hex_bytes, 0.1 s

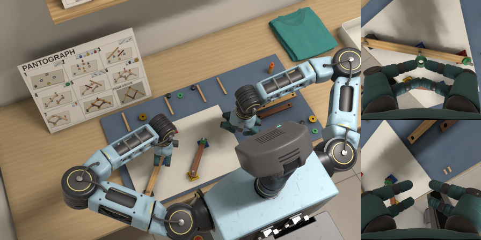R 193 1285 588, 0 100 0, 97 0 -24, 25, tips 19 -21 109, 19 21 109, -19 20 109, -19 -20 109. L -68 1327 514, -1 100 1, 13 -1 99, 10, tips 19 13 109, 19 -13 109, -19 -6 107, -19 5 108. Base. Camera 2242, -1 90 44, 100 1 0

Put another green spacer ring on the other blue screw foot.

800800800800800800C69800800800800800800800800800800800800800800800800800800FFF800800800800800800800800800800800800800800800
